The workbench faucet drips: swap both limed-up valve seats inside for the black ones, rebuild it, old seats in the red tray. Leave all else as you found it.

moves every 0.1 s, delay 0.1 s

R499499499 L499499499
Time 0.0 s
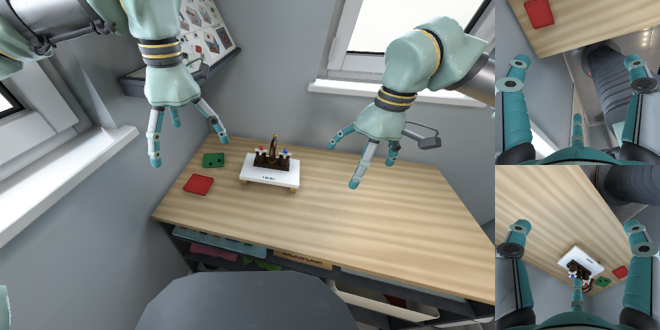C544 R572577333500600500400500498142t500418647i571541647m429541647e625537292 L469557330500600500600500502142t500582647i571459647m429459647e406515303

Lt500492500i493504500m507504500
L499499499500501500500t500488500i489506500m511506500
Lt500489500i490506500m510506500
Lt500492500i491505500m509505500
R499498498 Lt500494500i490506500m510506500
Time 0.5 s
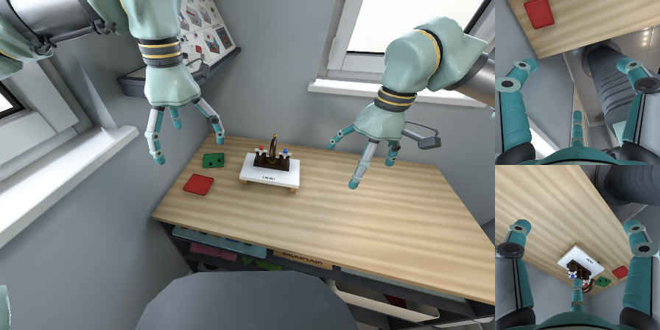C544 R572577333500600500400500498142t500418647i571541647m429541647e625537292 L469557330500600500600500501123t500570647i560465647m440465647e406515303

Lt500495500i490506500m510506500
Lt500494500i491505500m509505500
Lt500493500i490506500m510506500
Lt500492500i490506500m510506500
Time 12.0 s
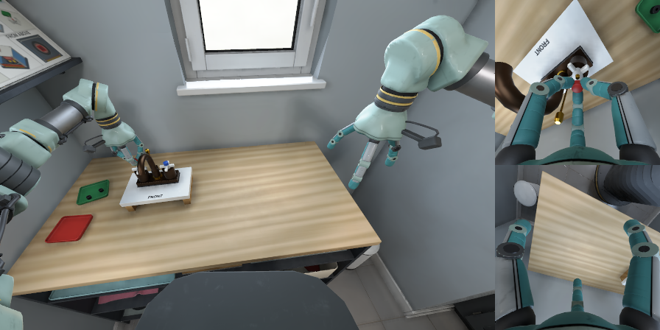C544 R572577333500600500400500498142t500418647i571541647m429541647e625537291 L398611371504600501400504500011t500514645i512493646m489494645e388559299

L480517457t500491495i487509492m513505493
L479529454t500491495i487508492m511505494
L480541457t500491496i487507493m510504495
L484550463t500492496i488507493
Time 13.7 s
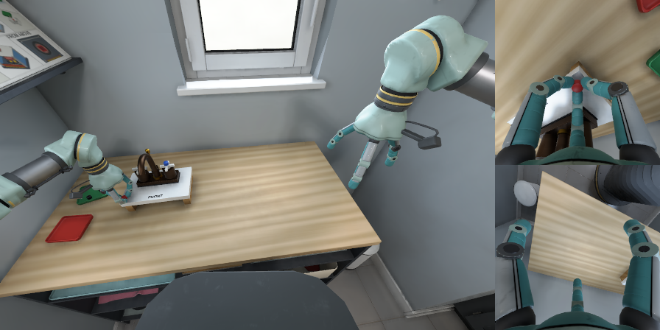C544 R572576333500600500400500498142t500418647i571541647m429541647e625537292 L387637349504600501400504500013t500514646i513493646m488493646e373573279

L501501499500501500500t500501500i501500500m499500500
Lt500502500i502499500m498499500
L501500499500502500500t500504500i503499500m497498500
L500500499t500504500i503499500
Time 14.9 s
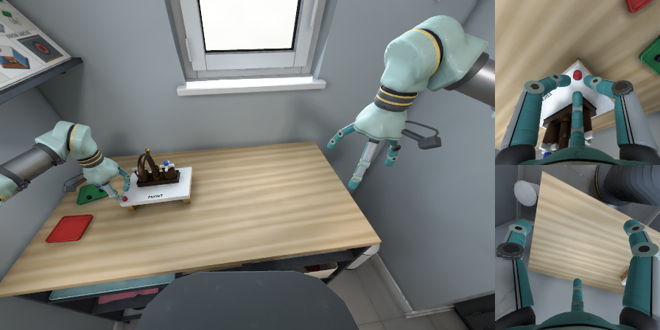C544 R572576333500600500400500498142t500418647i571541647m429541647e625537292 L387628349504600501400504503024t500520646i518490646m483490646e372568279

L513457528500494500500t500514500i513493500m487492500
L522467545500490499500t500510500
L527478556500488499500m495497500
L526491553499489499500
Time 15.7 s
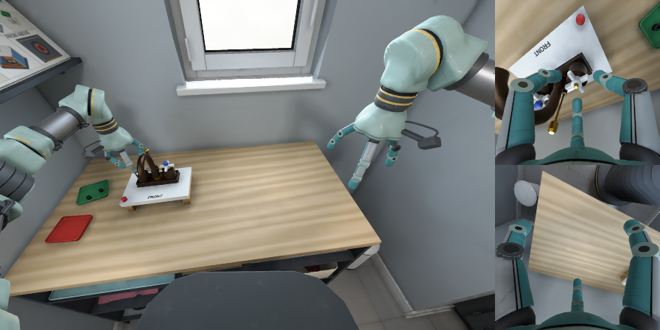C544 R572577333500600500400500498142t500418647i571541647m429541647e625537291 L397614371505600500401505487056t500536647i531482646m469482646e388561300

hold
hold
hold
hold
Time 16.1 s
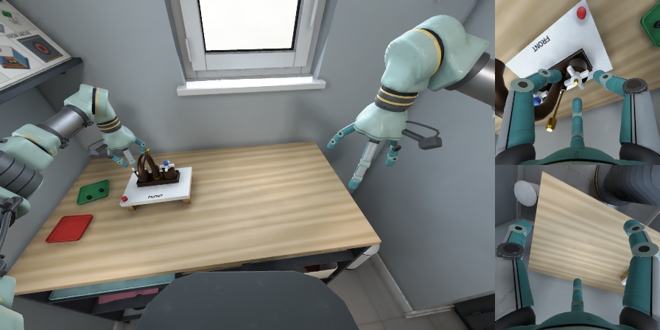C544 R572576333500600500400500498142t500418647i571541647m429541647e626537292 L397614372505600501401505486056t500536647i531482646m469482646e389561301

L501499498
hold
hold
hold
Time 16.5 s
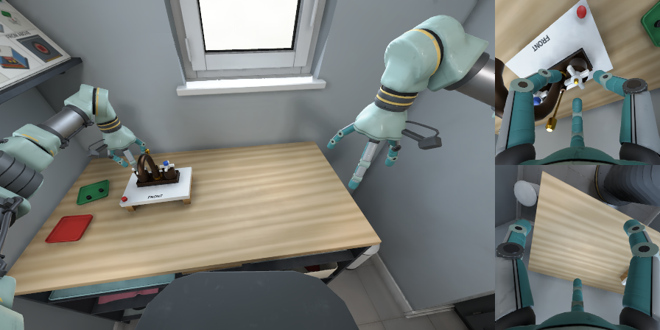C544 R572577333500600500400500498142t500418647i571541647m429541647e625537292 L397614372505600501401505486056t500536647i531482646m469482646e389561300

hold
L500505499
L501512499
L501517498
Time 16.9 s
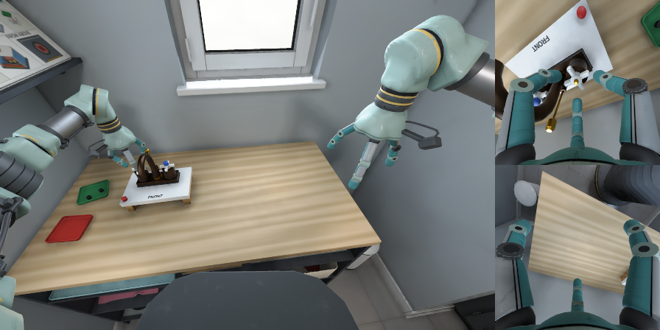C544 R572577333500600500400500498142t500418647i571541647m429541647e625537292 L397615372505600501401505486056t500536647i531482646m469482646e389561300

L501518498t500495499i497501500m503502500
L501513498t500489499i490505500m509506500
Lt500496499i496502499m504503499
L501502499500501500500t500499500i499501500m501501500
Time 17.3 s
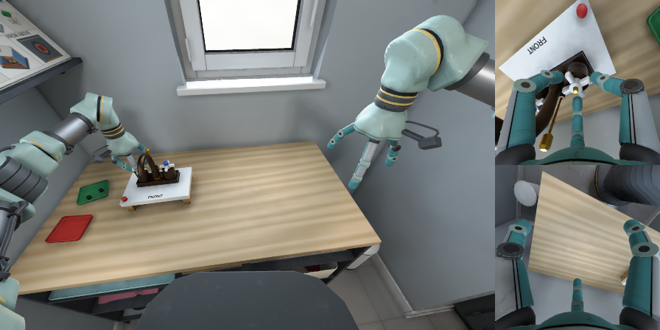C544 R572576333500600500400500498142t500418647i571541647m429541647e625537292 L397620372505600501401505486044t500530646i526484646m474485646e389564300

L501500498500502500500t500498500i499501500m502501500
Lt500494499i494504499m507504499
L500499498501502500500t500493498i492505497m508505497
Lt500493498i492505497m507505497
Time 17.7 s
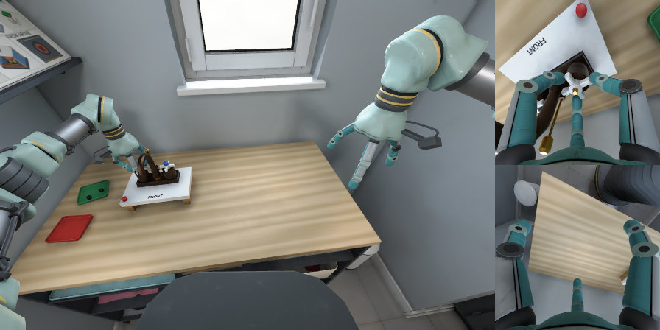C544 R572577333500600500400500498142t500418647i571541647m429541647e625537292 L397620372505600501401505488040t500529646i523485646m478486646e389564300

L500498499500502500500t500492498i495505498m505505498
L500491499m503505499
L500484499500501500500i498505499
L501477498
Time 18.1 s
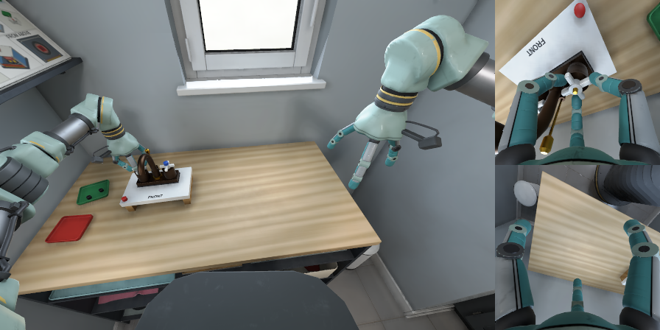C544 R572576333500600500400500498142t500418647i571541647m429541647e625537292 L397619372505600501401505489038t500529647i522486645m478486646e390563300

L499473497
L489474491
L477481485i498505499m503506498
L466500478
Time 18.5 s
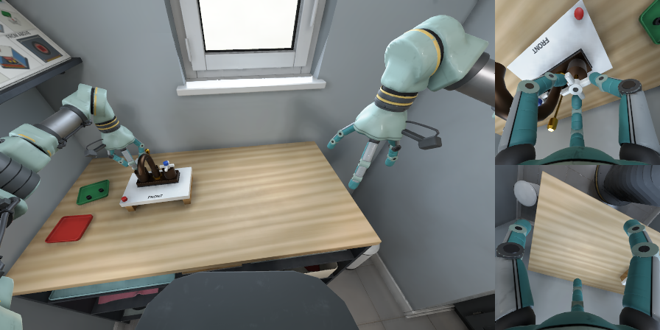C544 R572577333500600500400500498142t500418647i571541647m429541647e625537292 L395612370505600501401505489038t500529647i522486645m478486646e387559299

L460522474
L457541473m502506499
L457552473
L460557474i495504498m505504498
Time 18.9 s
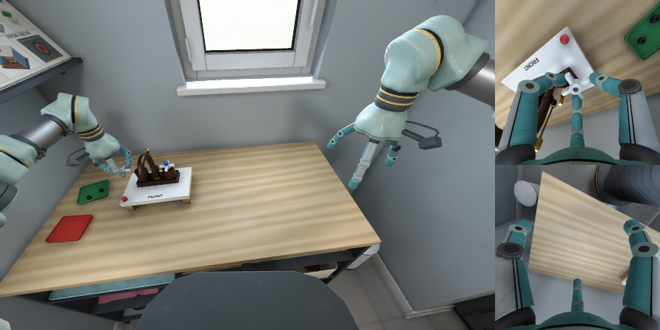C544 R572576333500600500400500498142t500418647i571541647m429541647e625537292 L384619364505600501401505489038t500529647i522486645m478486646e382562293

L462559476
L468561479
L474562482
L481554487
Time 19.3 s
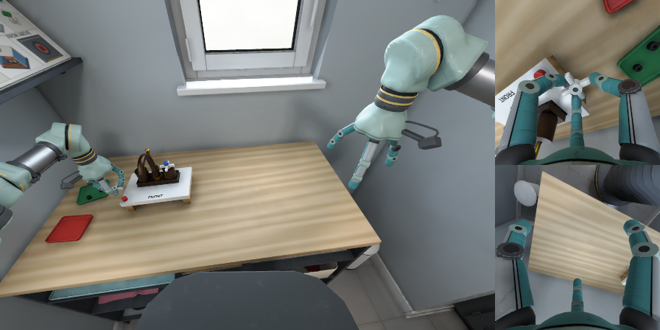C544 R572576333500600500400500498142t500418647i571541647m429541647e626537292 L372640357505600501401505490037t500529647i521486645m479486645e378573286

L487542490
L493525494
hold
L499504497
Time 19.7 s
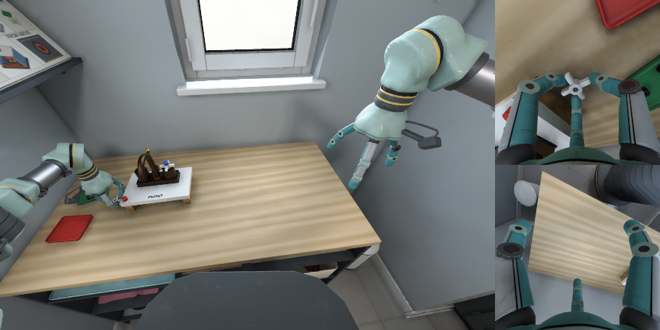C544 R572576333500600500400500498142t500418647i571541647m429541647e626537292 L369651355505600501401505489037t500529647i521486645m479486645e379578285

hold
L501499498i497505499m504506498
hold
hold
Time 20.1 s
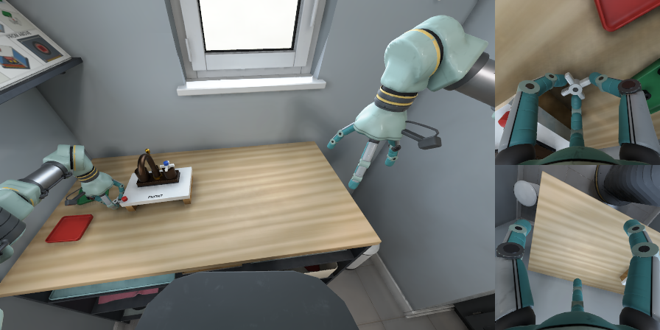C544 R572576333500600500400500498142t500418647i571541647m429541647e626537292 L369651354505600501401505489037t500529647i521486646m479486645e379578285

hold
hold
L501497499
hold
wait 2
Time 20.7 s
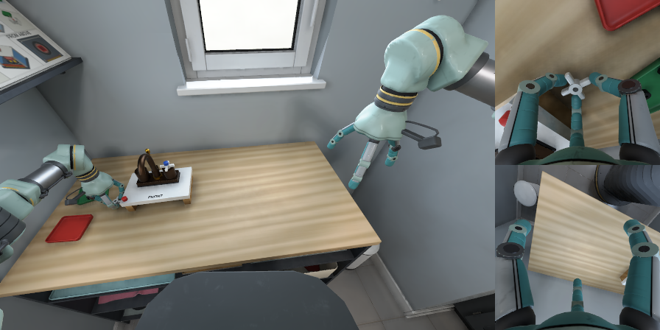C544 R572576333500600500400500498142t500418647i571541647m429541647e626537292 L369651355505600501401505489037t500529647i521486646m479486645e379578285

L502502499499500503500
L502505499498500505500t500495498m502505498
L502506499498500506500t500498500i499501500m501502500
L501503499499501504500t500501500i501500500m499499500
Lt500502500i502499500m498498500
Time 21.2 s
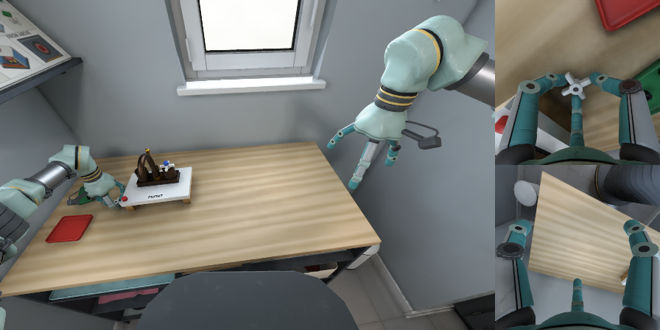C544 R572576333500600500400500498142t500418647i571541647m429541647e626537292 L369653355501600499401501489039t500530647i521486646m479486646e380579286

L501499499500502501500t500503500i503498500m497498500
Lt500504500i504498500m496498500
L501497499500502500500t500504500i507497501m493497501
L501489499m494498501
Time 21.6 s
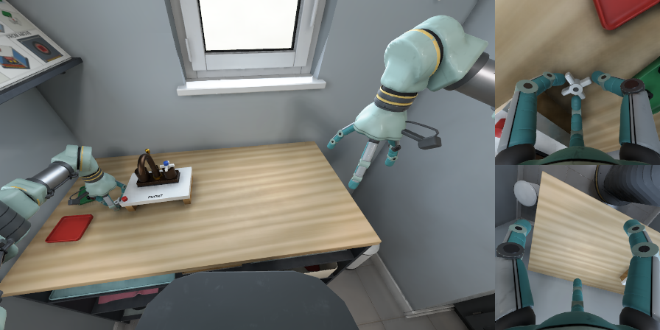C544 R572576333500600500400500498142t500418647i571541647m429541647e626537292 L369653355499600499400499491048t500535647i526483646m475483646e380579287

L501480498i505499501m495499501
L501469498e495488499
L502460499t500498500i500501500m500501500e495485500
L508452503
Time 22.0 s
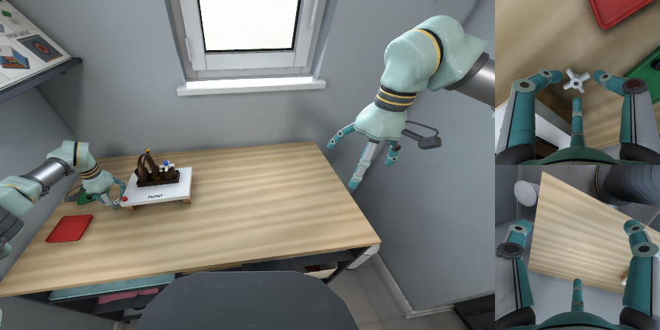C544 R572576333500600500400500498142t500418647i571541647m429541647e626537292 L369646355499600499400499492054t500536647i530483647m470482647e378576285

L516447508500501499500
L528445514
L537445519500502499500
L544447523501503498500
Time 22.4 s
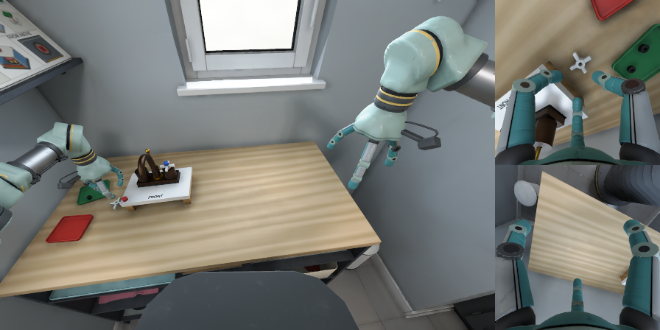C544 R572577333500600500400500498142t500418647i571541647m429541647e626537292 L374633358500600499400500493052t500534647i530483647m471483647e378571287

L547450525501503498500
L550461526501503498500
L550474527501503498500
L544490523
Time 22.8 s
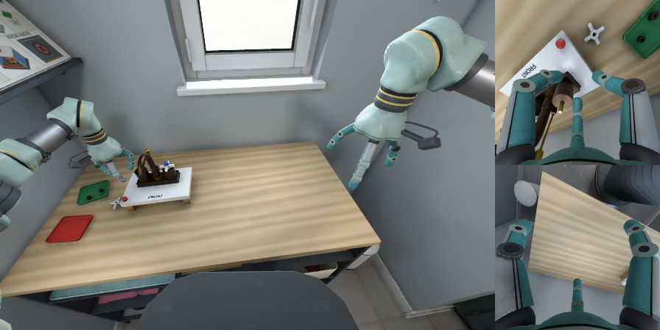C544 R572577333500600500400500498142t500418647i571541647m429541647e625537292 L389618367502600500400502496052t500534647i530483647m471483647e384563296

L535500518501502499500
L522504511
hold
hold
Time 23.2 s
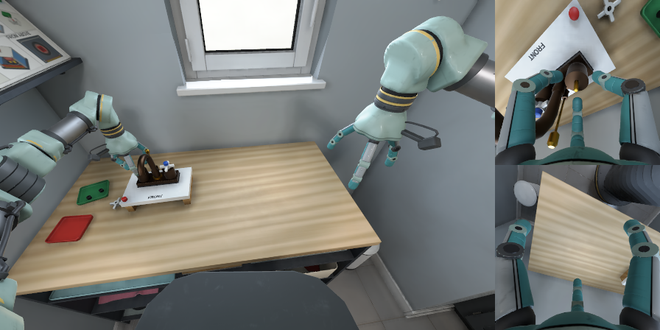C544 R572577333500600500400500498142t500418647i571541647m429541647e625537291 L398619371503600501400503498052t500534647i530483647m471483647e389563300

hold
hold
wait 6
L500506498
L500512499
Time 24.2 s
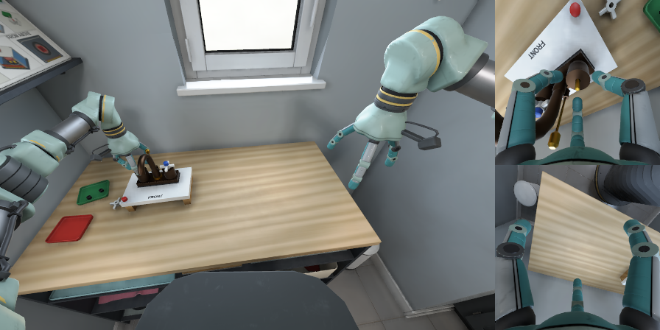C544 R572577333500600500400500498142t500418647i571541647m429541647e625537292 L398619372503600501400503498052t500534647i530483647m471483647e390564300

L500518499
L500518499t500495500i496502500m504502500
L500513499t500494500i495503500m504503500
L500507499500501500500t500494500m504503500
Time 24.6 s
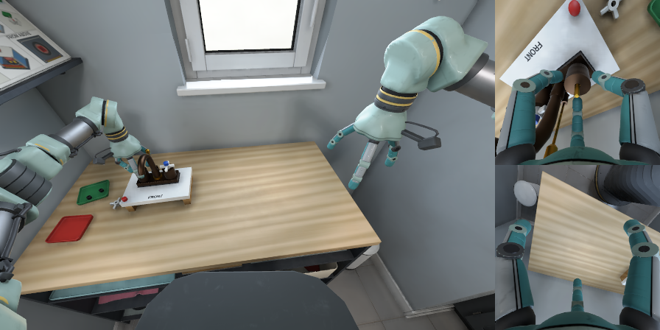C544 R572577333500600500400500498142t500418647i571541647m429541647e625537292 L398624372503600501400503498050t500533647i529483647m471483647e390566300

Lt500496500i496502500m504503500
L501500498500502500500t500496498i495503498m504502498
L501499498500502500500t500492497i489506496m510505496
L501497498t500491496i488507495m511506495
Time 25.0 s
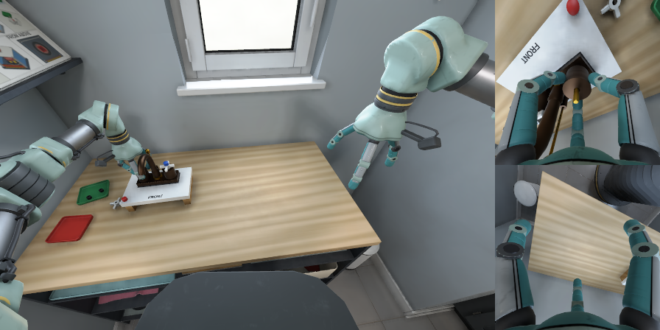C544 R572577333500600500400500498142t500418647i571541647m429541647e625537292 L398626372503600501400503499041t500528647i525486647m475486647e390567301

L500489498t500491497i488507495m511506496
L500480498t500490496i487508494m513507495
L500467498t500489496i485509493m514508494
L501457499t500488495i484509493m515508493
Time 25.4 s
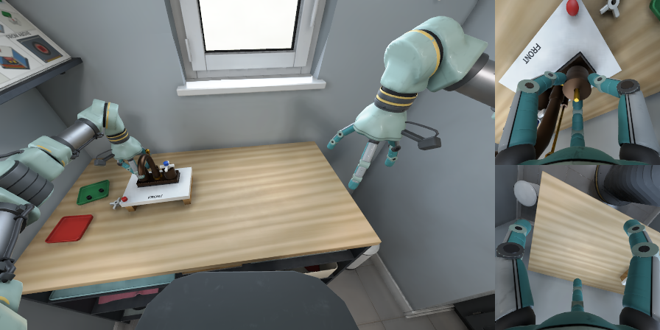C544 R572577333500600500400500498142t500418647i571541647m429541647e626537291 L398624372503600501400503500039t500526646i524486646m476487646e390566300

L501451499m515508494
L501449496
L502453482
L503460466
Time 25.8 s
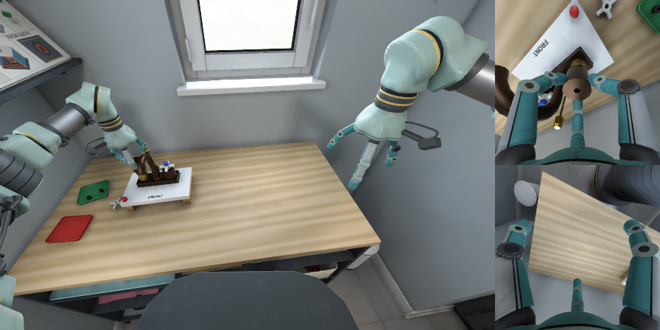C544 R572577333500600500400500498142t500418647i571541647m429541647e625537292 L398609372503600501400503500038t500526646i524486646m476487646e389557300

L505473446
L506487434
L506506430
L506525432
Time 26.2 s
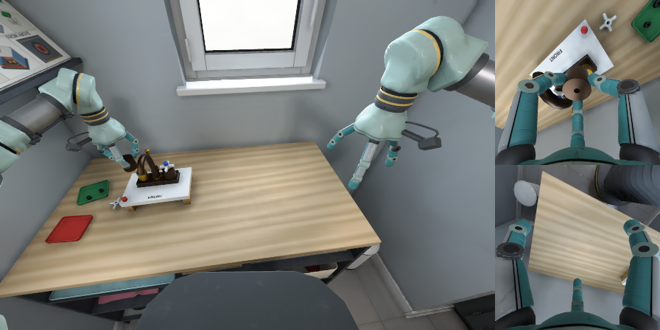C544 R572577333500600500400500498142t500418647i571541647m429541647e625537291 L399601360503600501400503500038t500526646i524486646m476487646e380555291

L506543442
L506556452
L505565464
L504569471
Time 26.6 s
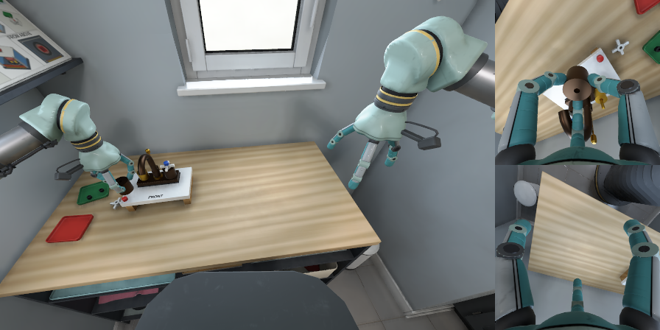C544 R572577333500600500400500498142t500418647i571541647m429541647e625537292 L401614341503600501400503500038t500526646i524486646m476487646e369564275

L503571477
L502569481
L502559486
L501545491t500489496i485510493m516507493
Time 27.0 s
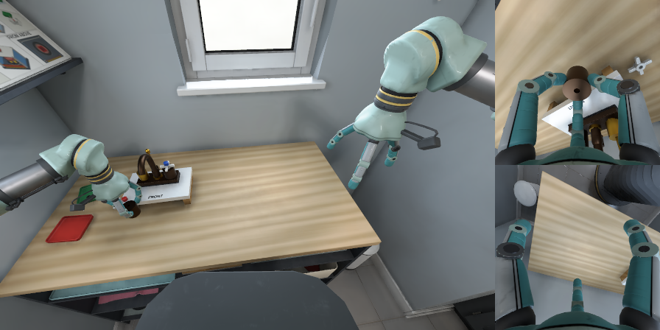C544 R572577333500600500400500498142t500418647i571541647m429541647e625537292 L402633334503600501400503500038t500526646i524486646m476487646e368571271

L501528495
hold
hold
hold
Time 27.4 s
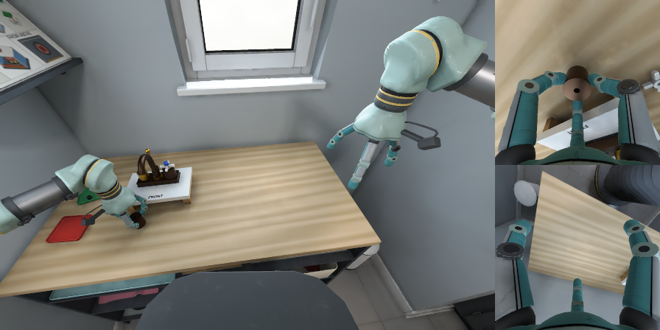C544 R572577333500600500400500498142t500418647i571541647m429541647e626537292 L402645332503600501400503500038t500526646i524487646m477486645e369576269

hold
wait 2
L500502499
L500505500t500491497i488506495m511506496
L499506500500501500500t500497499i496502499m504502499
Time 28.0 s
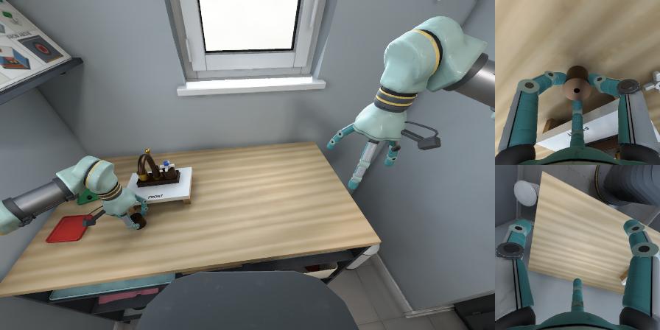C544 R572577333500600500400500498142t500418647i571541647m429541647e625537292 L402646332503600501400503500038t500526646i524487646m477486645e369577269

Lt500501500i501500500m499500500
L500501499500502500500t500502500i502499500m498499500
L500497499t500503500i502499500m498498500
L500486499t500504500i503499500m497498500
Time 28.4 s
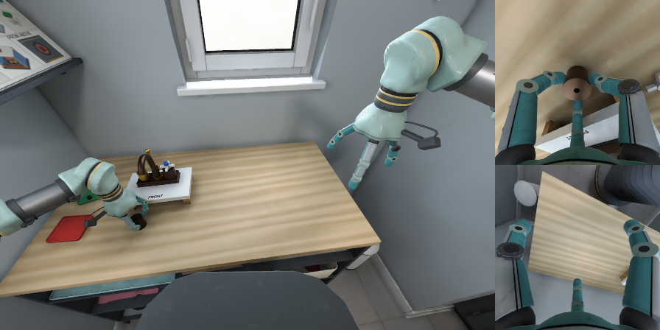C544 R572577333500600500400500498142t500418647i571541647m429541647e625537292 L402647332503600500400503502043t500528646i526485646m474485646e369578269

L500471499t500499500i499501500m501501500
L500456501t500499500i498501500m502501500
L500445503i498500500m502501500
L500437507t500501500m500500501
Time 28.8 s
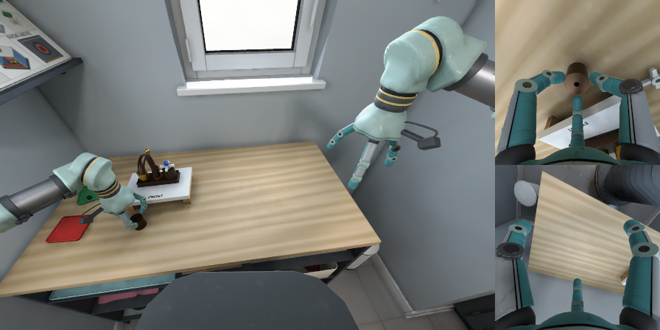C544 R572577333500600500400500498142t500418647i571541647m429541647e626537292 L402640333503600501400503502043t500529646i526486646m475485646e368573270

L500432511
L499431514
L499431518500499500500
L498433523
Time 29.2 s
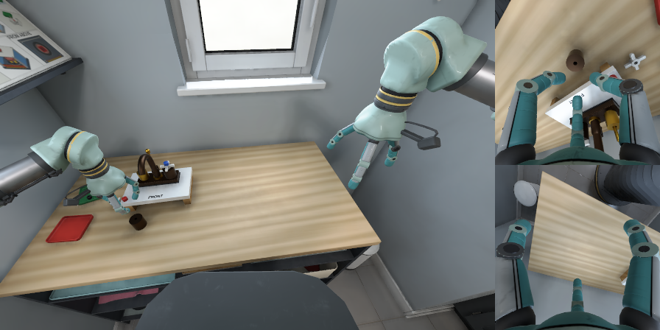C544 R572577333500600500400500498142t500418647i571541647m429541647e625537292 L402622336503600501400503502044t500530646i526485646m474485647e368567272

L498437530500498500500
L497448541
L497461552500498499500
L495477561500497500500
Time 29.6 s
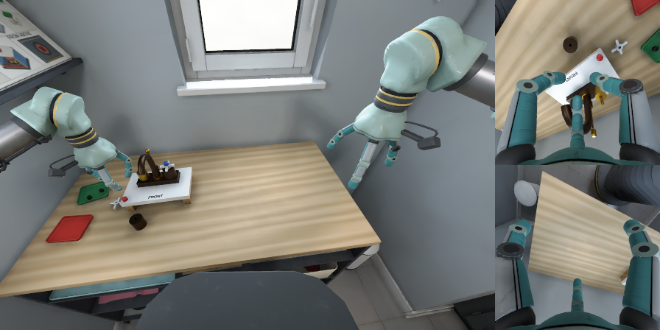C544 R572577333500600500400500498142t500418647i571541647m429541647e625537292 L401604344504600501400504501044t500530646i526485646m474485647e371558280

L495490564500497500500
L495505560500497500500
L496518551
L497530534
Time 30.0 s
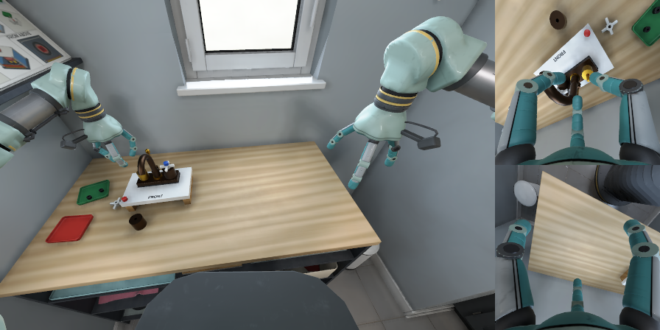C544 R572577333500600500400500498142t500418647i571541647m429541647e625537292 L399599365505600500400505498044t500530646i525485646m474485647e386553298

L498539518501499501500
L499544506
L499544501
L500540499
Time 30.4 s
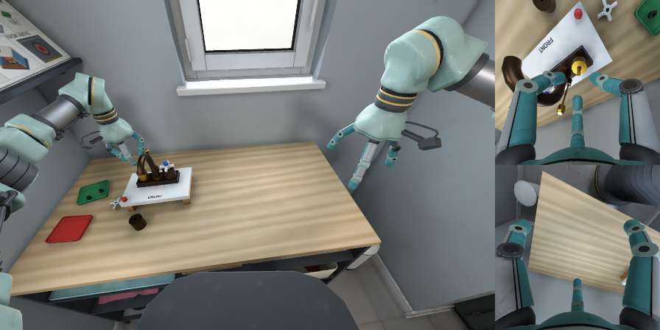C544 R572577333500600500400500498142t500418647i571541647m429541647e625537291 L398611372504600500400504497044t500530646i525485646m474485647e390559301

L500533499
L501522498
L501511498
hold
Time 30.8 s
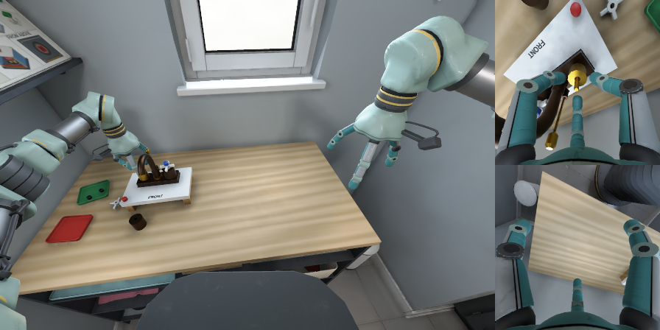C544 R572577333500600500400500498142t500418647i571541647m429541647e626537292 L398621372504600500400504496044t500530646i525485646m474485647e390564301

hold
hold
hold
hold
L500505499
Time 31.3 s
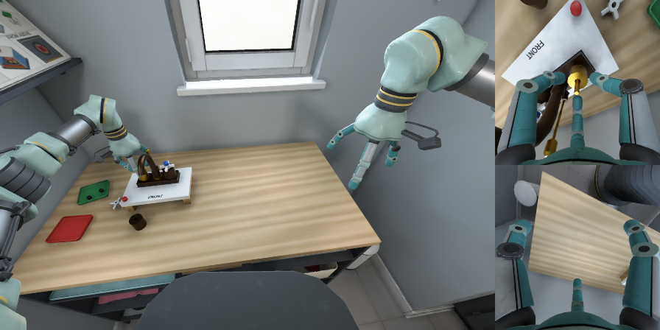C544 R572577333500600500400500498142t500418647i571541647m429541647e625537292 L398621372504600500400504496044t500530646i525485646m474485647e390565301

L501510498
L501515498
L501515498500502500500t500498501i499501501m501501500
L500512498501513500500t500496499i495503498m507504497
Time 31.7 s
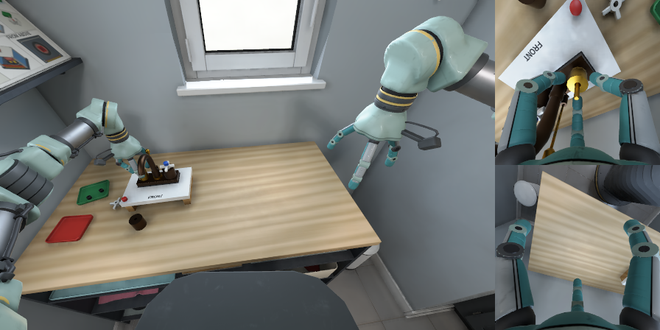C544 R572577333500600500400500498142t500418647i571541647m429541647e625537292 L398625372504600500400504497043t500530646i525485646m474485647e390567301

L500509498501523500500t500498500i498501500m503502500
L500505498501522500500t500495500i496502500m504502500
Lt500497501m502501501
Lt500496500i497502500m504502500
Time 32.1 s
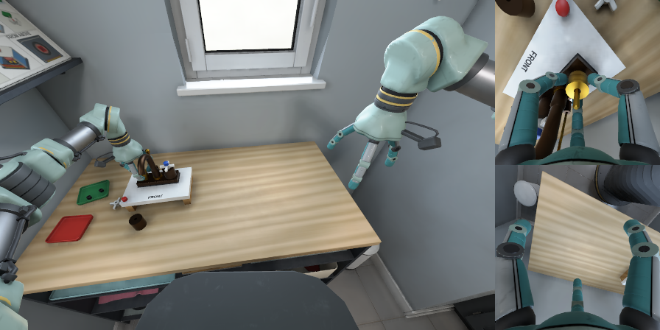C544 R572577333500600500400500498142t500418647i571541647m429541647e625537292 L398628372504600500401504515035t500525646i522487646m478488646e390567301

L501499498500501500500t500500501i496502500m499500500
L501499498500499500500t500493497i492505496m509505496
L500499498500498500500t500482492i479512488m522512488
L500501499t500479489i476514485m526514485
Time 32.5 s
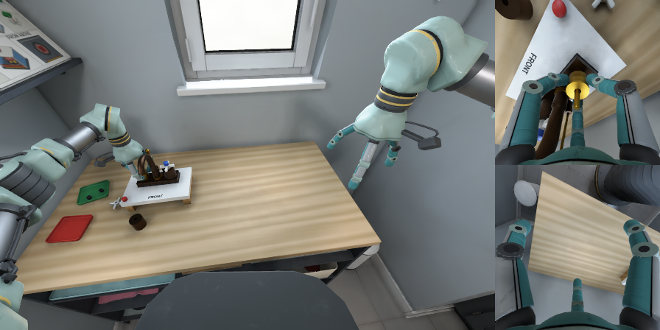C544 R572577333500600500400500498142t500418647i571541647m429541647e625537292 L398628372504600500402504517031t500524647i520489646m479489646e390567301

L500501499500497500500
L501501499500494500500t500481491
L501501498500489500500t500480490i476515485m525515484
L501501498500483500500t500478488i472516482m528517481
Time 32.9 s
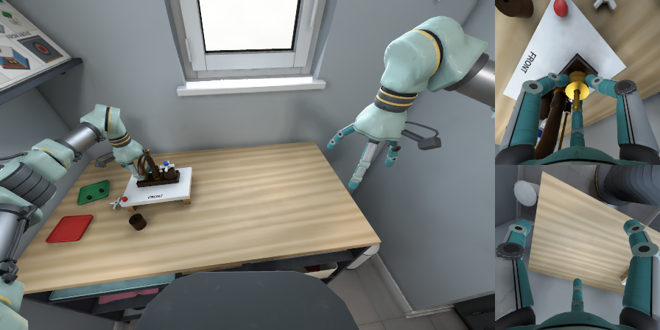C544 R572577333500600500400500498142t500418647i571541647m429541647e625537292 L398628372504600501401504512029t500522646i520489646m481488646e391568301

L500501498499478500500t500475487i469517479m530519479e505508502
L500501498499473500500t500474486i467516478m530520478
L500501498499470499500i466515477m529521478
L500500497499468499500m527523479
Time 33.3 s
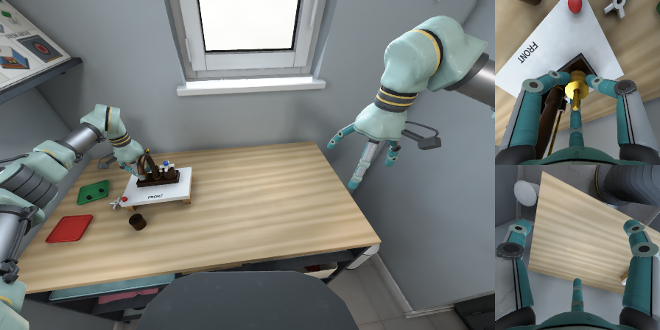C544 R572577333500600500400500498142t500418647i571541647m429541647e625537291 L398628372504600501401504488028t500522645i522493645m485486645e391569300

L501500497498467499500i463512477m525524479
L501500497498466500500
L501501497498467500500
L501501497499475500500
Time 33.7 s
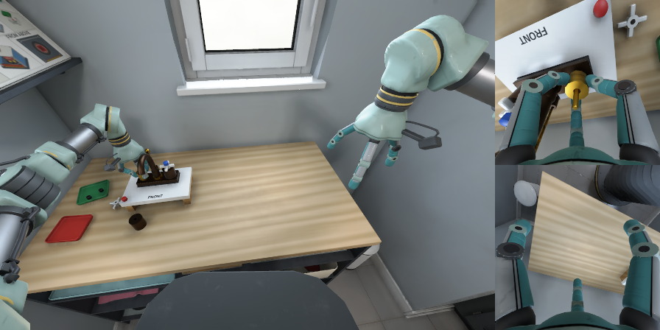C544 R572576333500600500400500498142t500418647i571541647m429541647e625537292 L398628372504600501410504456028t500522646i520490646m482489645e391570301

hold
hold
Li468516478m531520478
hold
